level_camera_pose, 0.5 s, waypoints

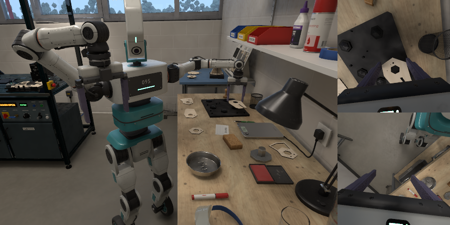R -215 285 641, 0 100 0, 79 0 61, 128. L 474 535 1401, 0 100 0, 98 0 -19, 90. Base. Camera 592, -1 41 91, 100 2 0
R446571410500600500579500561128 L619634600500600500598500481090 B500500500

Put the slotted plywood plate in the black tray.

L619640601500600500598500481080
